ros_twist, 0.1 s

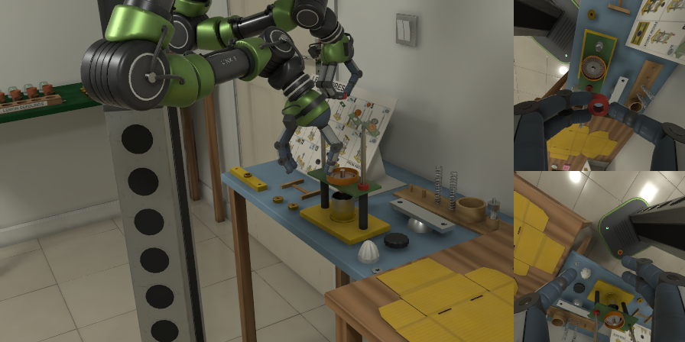R 219 -161 280, 0 0 -100, -91 42 0, 60, tips 0 -39 145, 12 37 146, -12 38 147. L 327 152 328, 8 -10 -99, 77 64 0, 18, tips 0 18 129, 12 -17 131, -12 -16 129. Base. Camera 140 -1312 732, -2 93 -37, 100 0 -7

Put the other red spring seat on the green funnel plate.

right_twist: {linear: {x: 0.000, y: 0.000, z: 0.000}, angular: {x: 0.00, y: 0.00, z: 0.00}}
right_gripper: {position: 0.060}
right_thumb: {thumb_x: 0.000, thumb_y: 0.000, thumb_z: 0.000}
right_index: {index_x: 0.000, index_y: 0.000, index_z: 0.000}
right_middle: {middle_x: 0.000, middle_y: 0.000, middle_z: 0.000}
left_twist: {linear: {x: 0.000, y: 0.000, z: 0.000}, angular: {x: 0.00, y: 0.00, z: 0.00}}
left_gripper: {position: 0.003}
left_thumb: {thumb_x: 0.000, thumb_y: 0.000, thumb_z: 0.000}
left_index: {index_x: 0.000, index_y: 0.000, index_z: 0.000}
left_middle: {middle_x: 0.000, middle_y: 0.000, middle_z: 0.000}
cmd_vel: {linear: {x: 0.026, y: -0.021}, angular: {z: 0.60}}
